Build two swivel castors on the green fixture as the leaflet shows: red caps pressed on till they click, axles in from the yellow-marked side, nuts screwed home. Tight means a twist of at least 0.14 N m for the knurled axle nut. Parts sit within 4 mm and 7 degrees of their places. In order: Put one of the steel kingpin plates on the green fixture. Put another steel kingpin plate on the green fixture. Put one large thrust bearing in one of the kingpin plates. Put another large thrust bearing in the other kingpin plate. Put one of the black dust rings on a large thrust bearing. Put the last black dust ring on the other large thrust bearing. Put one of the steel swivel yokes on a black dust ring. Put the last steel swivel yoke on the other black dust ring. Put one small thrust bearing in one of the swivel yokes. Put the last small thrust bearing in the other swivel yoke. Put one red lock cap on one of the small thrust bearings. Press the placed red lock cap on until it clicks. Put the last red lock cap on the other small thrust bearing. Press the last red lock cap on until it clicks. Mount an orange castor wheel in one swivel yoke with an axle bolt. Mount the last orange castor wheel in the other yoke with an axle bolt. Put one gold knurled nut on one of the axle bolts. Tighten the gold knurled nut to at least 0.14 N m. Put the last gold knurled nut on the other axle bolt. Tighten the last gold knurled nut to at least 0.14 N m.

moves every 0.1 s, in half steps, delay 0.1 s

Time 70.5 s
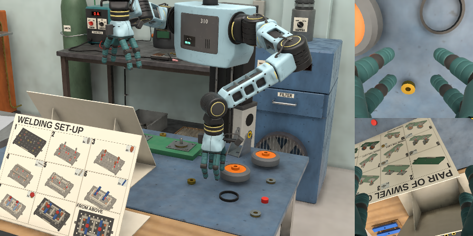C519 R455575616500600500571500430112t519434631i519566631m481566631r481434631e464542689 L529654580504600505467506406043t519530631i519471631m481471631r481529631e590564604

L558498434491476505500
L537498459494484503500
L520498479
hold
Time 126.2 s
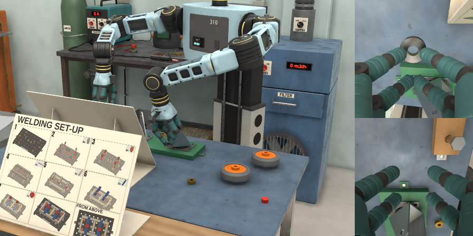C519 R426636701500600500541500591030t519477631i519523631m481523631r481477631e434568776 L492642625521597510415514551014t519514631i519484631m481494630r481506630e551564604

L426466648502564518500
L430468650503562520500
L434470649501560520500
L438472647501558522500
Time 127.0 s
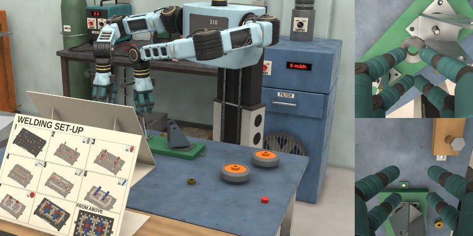C519 R426636701500600500541500591030t519477631i519523631m481523631r481477631e434569776 L468633672505600500466502594014t519514631i519484631m481494630r481506630e525562626

L491510527501510506500
hold
hold
hold
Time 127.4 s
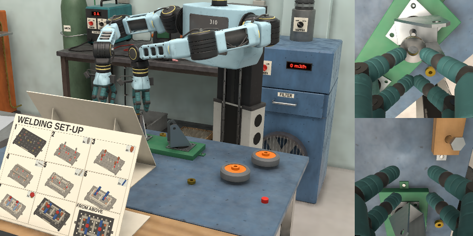C519 R426636701500600500541500591030t519477631i519523631m481523631r481477631e434569776 L465635679501600499475501597014t519514631i519484631m481494630r481506630e522563630

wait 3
L506500499
L506500497
hold
hold
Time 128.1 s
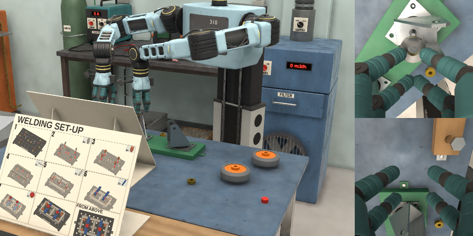C519 R426636701500600500541500591030t519477631i519523631m481523631r481477631e434569776 L465635679500600500475501597014t519514631i519484631m481494630r481506630e522563630

hold
L504508501
L504522501
L506544501502500502500
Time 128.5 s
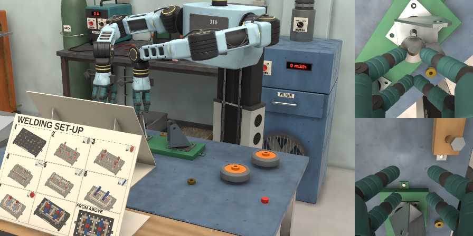C519 R426636701500600500541500591030t519477631i519523631m481523631r481477631e434569776 L465636679500600500475501597014t519514631i519484631m481494630r481506630e522564630

L506560499
L504568499
L504564499
L502550502
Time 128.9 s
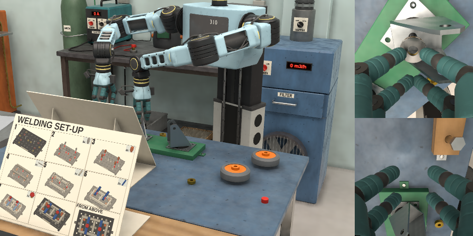C519 R426636701500600500541500591030t519477631i519523631m481523631r481477631e434569776 L466645679500600500475500597014t519514631i519484631m481494630r481506630e522568631

L504536499
L502526502
L504522499
L502524500
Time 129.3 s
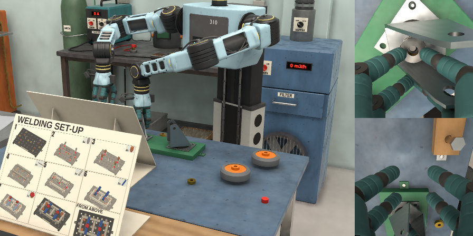C519 R426636701500600500541500591030t519477631i519523631m481523631r481477631e434569776 L466652679500600501475499597014t519514631i519484631m481494630r481506630e522572633

L504524499
L502520500
L502514500
hold
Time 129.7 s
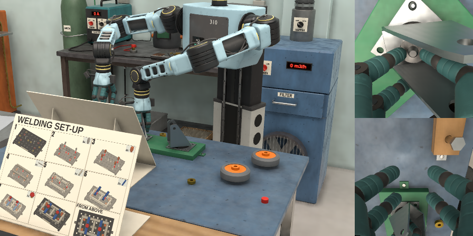C519 R426636701500600500541500591030t519477631i519523631m481523631r481477631e434569776 L466656679500600501475499597014t519514631i519484631m481494630r481506630e522574634

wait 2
Lt500495498i500509497m500505497r500495497
Lt500499499i500504498m500497499r500503499
Lt500504500i500498500m500489501r500511501
Lt500506500i500496500m500487501r500513501
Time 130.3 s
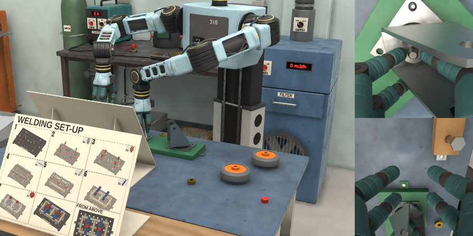C519 R426636701500600500541500591030t519477631i519523631m481523631r481477631e434569776 L466656679500600500475500597014t519514631i519484631m481493630r481507630e522574634

Lt500506500i500495500
Lt500505501i500495501
L504500499t500501500i500495501r500503500
hold
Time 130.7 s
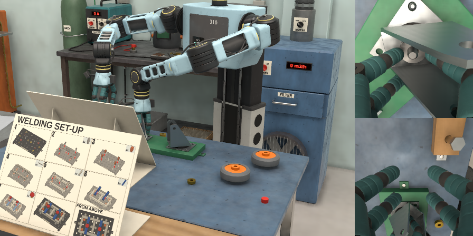C519 R426636701500600500541500591030t519477631i519523631m481523631r481477631e434569776 L466657679500600500475500597025t519521631i519480631m481481631r481519631e522574634

hold
Li500501500
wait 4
L502492500
L502484500
L502468500
L504450499
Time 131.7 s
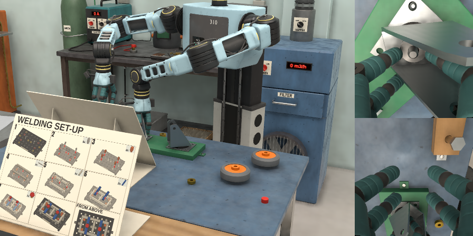C519 R426636701500600500541500591030t519477631i519523631m481523631r481477631e434569776 L466656679500600500475499597024t519520631i519480631m481480631r481520631e522574634

L506430497500498500500
L509414491500494498500
L519412477499484494500t500503500i500497500m500496500r500504500
L531420456501472490500
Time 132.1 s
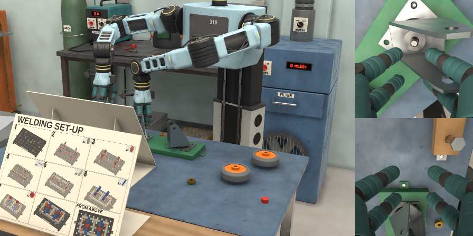C519 R426636701500600500541500591030t519477631i519523631m481523631r481477631e434569776 L466648679499600500475499597024t519520631i519480631m481480631r481520631e523569630

L548438431502454486500t500503500
L563458405502438482500
L576476388501424480500
L583486377499418478500
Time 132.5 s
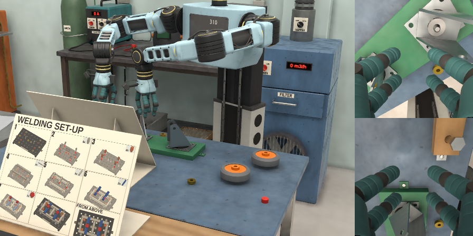C519 R426636701500600500541500591030t519477631i519523631m481523631r481477631e434569776 L473634669505600502453501588030t519523631i519477631m481477631r481523631e529563621

L589494374499414478500e591484424
L591500372497412478500e596488431
L595506371497412480500
L597512371496412482500
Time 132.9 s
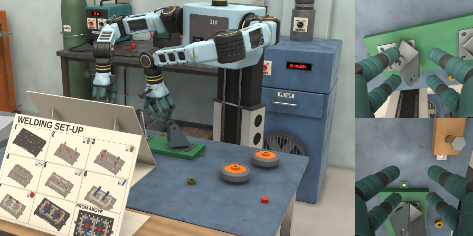C519 R426636701500600500541500591030t519477631i519523631m481523631r481477631e434568776 L486633648514599507418508557030t519523631i519477631m481477631r481524631e544561608

L599520373496412484500
L601526374496410486500
L603530374495410489500
L607532374493412489500
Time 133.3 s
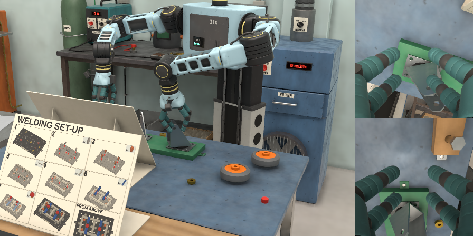C519 R426636701500600500541500591030t519477631i519523631m481523631r481477631e434568776 L502635627517597514402516510030t519523631i519477631m481477631r481524631e563561599

L607534376493412491500
L607536378491412493500e609498500
L610536379489412493500
L610536381487412496500
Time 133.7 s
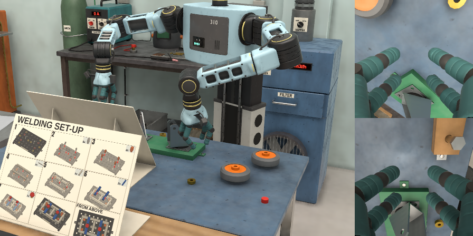C519 R426636701500600500541500591030t519477631i519523631m481523631r481477631e434568776 L517640609514597519408520466030t519523631i519477631m481477631r481524631e584562597

L610536383485414496500
L610534385481414496500
L611532387479414497500
L609532389478414499500
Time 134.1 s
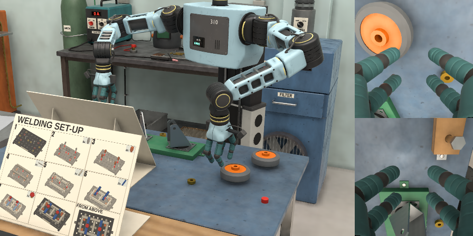C519 R427636701500600500541500591030t519477631i519523631m481523631r481477631e434568776 L537647587507598517442518420030t519523631i519477631m481477631r481524631e600562600

L606532396478418501500
L597528405478424501500
L583524421482436500500
L563518440484452500500
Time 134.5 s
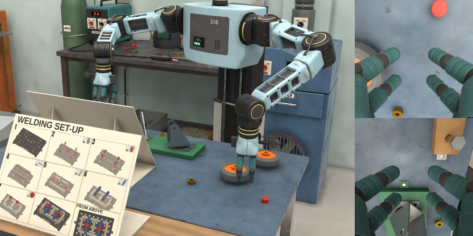C519 R427636701500600500541500591030t519477631i519523631m481523631r481477631e434568776 L553652571501600509481509402030t519523631i519477631m481477631r481524631e610562604

L539512461488468502500
L520504479
hold
L502498500
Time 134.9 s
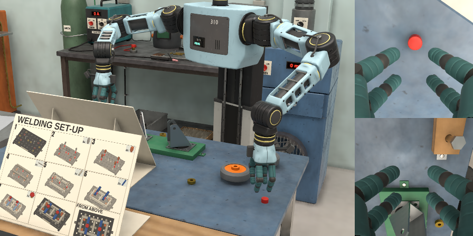C519 R427636700500600500541500591030t519477631i519523631m481523631r481477631e434568776 L563655560499600501509501400030t519523631i519477631m481477631r481524631e613563605

hold
L500498502500500500500
L500500502
L498510502
L498520502
L496534502500500498500
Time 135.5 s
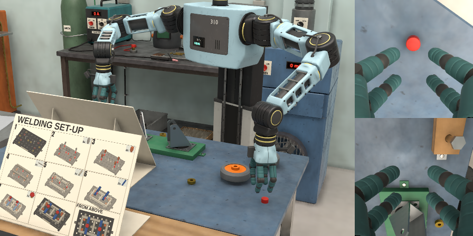C519 R427636700500600500541500591030t519477631i519523631m481523631r481477631e434568776 L563656560499600500510500400030t519523631i519477631m481477631r481524631e613563605

L494544503
L495546505e470510488
L496542502
L500530502
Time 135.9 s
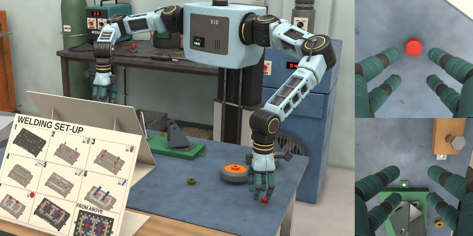C519 R427636700500600500541500591030t519477631i519523631m481523631r481477631e434568776 L562662560500600501510501400030t519523631i519477631m481477631r481524631e609565604

L500520502t500495500i500506500m500505500r500495500
hold
L500506502
Lt500495500i500506500m500505500r500495500
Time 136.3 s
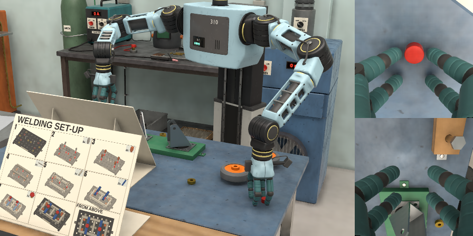C519 R427636700500600500541500591030t519477631i519523631m481523631r481477631e434568776 L562667560500600500510500400024t519520631i519480631m481479631r481521631e606566603

Lt500495500i500506500m500505500r500495500
Lt499500500i500501500
Lt500501500m500505500r500495500
Lm500505500r500495500
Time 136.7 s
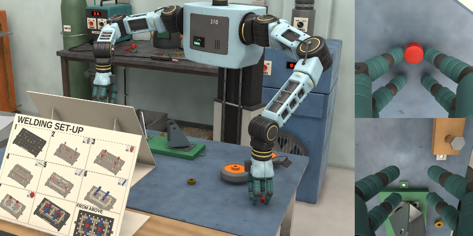C519 R426636701500600500541500591030t519477631i519523631m481523631r481477631e434568776 L562667560500600500510500400019t519517631i519483632m481484631r481516631e606566603

Lm500505500r500495500
Lm500505500r500495500
Lm500505500r500495500
Lm500505500r500495500
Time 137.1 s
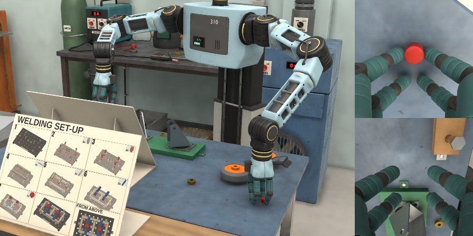C519 R426636701500600500541500591030t519477631i519523631m481523631r481477631e434568776 L562667560500600500510500400020t519518631i519482631m481489631r481511631e606566603

Lm500505500r500495500
Lt500498499i500504499m500501499r500499499
Lt500494498i500509497m500505497r500495497
Lt500491497i500513495m500510495r500490495
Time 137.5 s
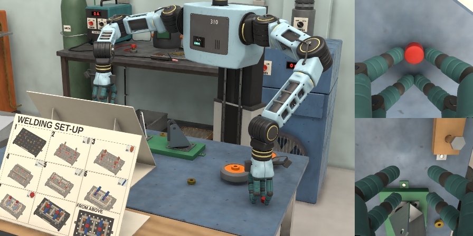C519 R426636701500600500541500591030t519477631i519523631m481523631r481477631e434568776 L562667560500600500510500400020t519518631i519482631m481493631r481507631e606566603

Lt500491497i500514495m500512494r500488494
L502498502m500511495r500489495
L502492502
L497482506500502500500
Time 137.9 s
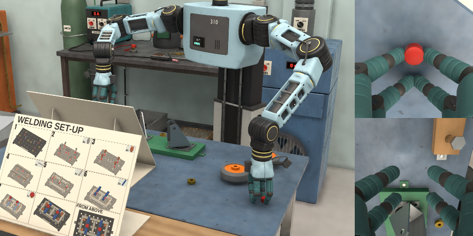C519 R426636701500600500541500591030t519477631i519523631m481523631r481477631e434568776 L562667560500600500510500400016t519516630i519484631m481494630r481506630e606566603

L488470520504508499500
L473458540508518499500
L458448566512530498500
L441442592514542496500
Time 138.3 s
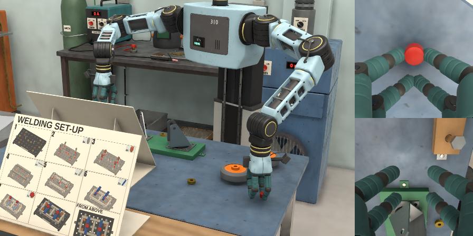C519 R427636700500600500541500591030t519477631i519523631m481523631r481477631e434568776 L560663563501600502506502400016t519516630i519484631m481494630r481506630e608565603

L428442614516552496500
L419442627518560496500
L417446638515562494500
L415448642514562496500e455490481
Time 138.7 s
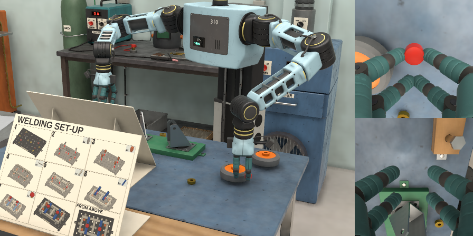C519 R427636701500600500541500591030t519477631i519523631m481523631r481477631e434568776 L549654580504600509479509403016t519516630i519484631m481494630r481506630e608562603

L417450644510562497500e443490479
L420452645506562497500e427488477
L420454647504562499500
L422456649502562502500
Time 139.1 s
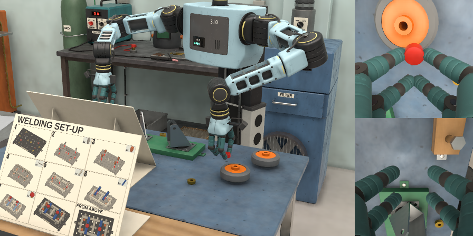C519 R426636701500600500541500591030t519477631i519523631m481523631r481477631e434568776 L535645603510599511447515417016t519516630i519484631m481494630r481506630e600561600

L424458651501562504500
L427460652499564508500
L427462654497564510500e371494500
L429468652498564512500e362492511
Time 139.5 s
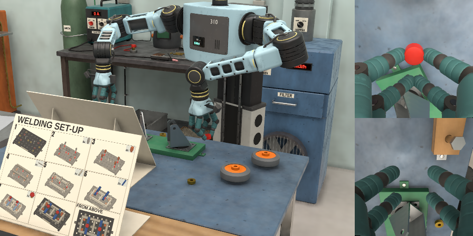C519 R426636701500600500541500591030t519477631i519523631m481523631r481477631e434568776 L522638627512599507421514441016t519516630i519484631m481494630r481506630e583560597

L428474650498562514500
L435484637498556516500
L444496618500548516500
L461506588502536514500
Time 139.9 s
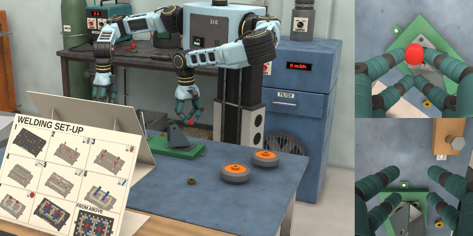C519 R426636701500600500541500591030t519477631i519523631m481523631r481477631e434568776 L509634651506600501404506472016t519516630i519484631m481494630r481506630e560559600

L477514557501522510500
L488514530501512506500
L496508513
hold
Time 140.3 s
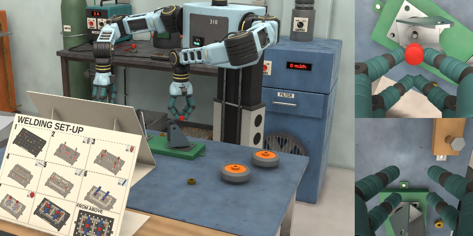C519 R426636701500600500541500591030t519477631i519523631m481523631r481477631e434568776 L504635662501600500401501488016t519516630i519484631m481494630r481506630e550562605

hold
hold
L504512499
L506526499
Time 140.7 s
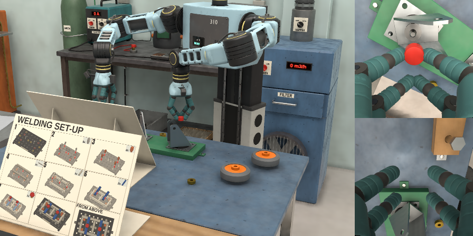C519 R426636701500600500541500591030t519477631i519523631m481523631r481477631e434568776 L503636663500600500401500489016t519516630i519484631m481494630r481506630e549562605

L506548497
L504564498
L504572499
L504570501
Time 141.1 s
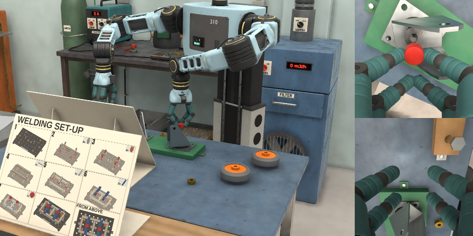C519 R426636701500600500541500591030t519477631i519523631m481523631r481477631e434568776 L503644662501600500401501489016t519516630i519484631m481494630r481506630e549565605

L504554501
L504538499
L504526499
L504522499
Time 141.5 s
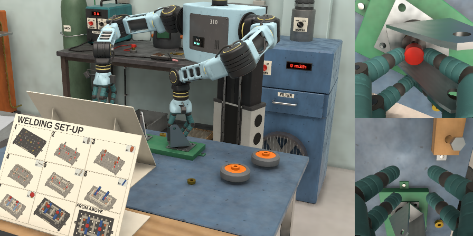C519 R426636701500600500541500591030t519477631i519523631m481523631r481477631e434568776 L503653663500600500401500489016t519516630i519484631m481494630r481506630e548571607

L502516500
L502512500
hold
hold
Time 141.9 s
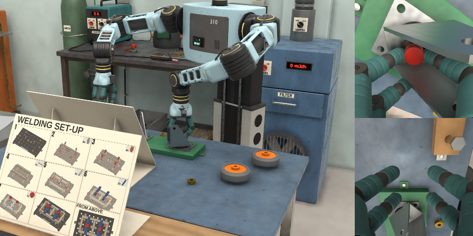C519 R426636701500600500541500591030t519477631i519523631m481523631r481477631e434568776 L504656662500600500401500489016t519516630i519484631m481494630r481506630e548572607

hold
Lt500495498i500509497m500508496r500492496
Lt500498500i500503499m500503499r500497499
Lt500501500i500499500m500499500r500501500
Lt500503500i500497500m500497500r500503500
Lt500505500i500495500m500495500r500505500
Lt500507500i500494500m500487500r500512500
Lt500504500i500496500
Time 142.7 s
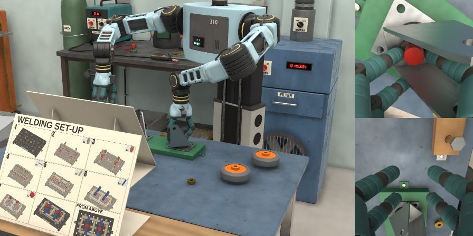C519 R426636701500600500541500591030t519477631i519523631m481523631r481477631e434568776 L504656662500600500401500489022t519519630i519481631m481492630r481509630e548573607

Lt500499500i500499500r500509500
Lt500498500i500501500m500495500
hold
L502498500
L502496500
